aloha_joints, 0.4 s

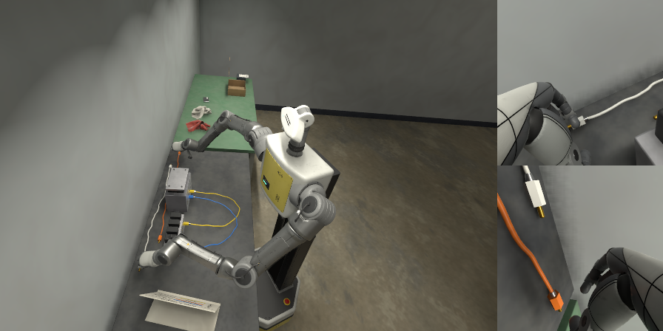R joints -1 78 -54 64 -5 -33 79, 351 -903 913, -28 -66 -70, 92 -39 -1, 21, tips 15 24 122, 17 77 123, 7 47 80, -11 43 71. L joints 41 8 -49 69 27 -50 38, 690 -82 910, -10 -24 -97, -92 39 -1, 20, tips 15 -25 122, 17 -76 123, 7 -47 80, -11 -44 71. Torso joints 915. Base. Camera 642 624 2108, -39 -65 -65, -90 43 10
[0.711, 0.136, -0.859, 1.208, 0.472, -0.873, 0.655, 0.20, 0.015, -0.025, 0.122, 0.017, -0.076, 0.123, 0.007, -0.047, 0.080, -0.011, -0.044, 0.071, -0.017, 1.359, -0.938, 1.112, -0.095, -0.578, 1.380, 0.20, 0.015, 0.024, 0.122, 0.017, 0.077, 0.123, 0.007, 0.047, 0.080, -0.011, 0.043, 0.071, 0.915, 0.000, 0.000, 0.000]

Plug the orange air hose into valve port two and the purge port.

[0.713, 0.133, -0.860, 1.197, 0.477, -0.868, 0.652, 0.20, 0.016, -0.026, 0.122, 0.016, -0.077, 0.123, 0.007, -0.047, 0.079, -0.011, -0.044, 0.070, -0.014, 1.343, -0.935, 1.092, -0.111, -0.572, 1.382, 0.21, 0.016, 0.024, 0.122, 0.017, 0.076, 0.123, 0.007, 0.047, 0.080, -0.011, 0.043, 0.071, 0.915, 0.000, 0.000, 0.000]
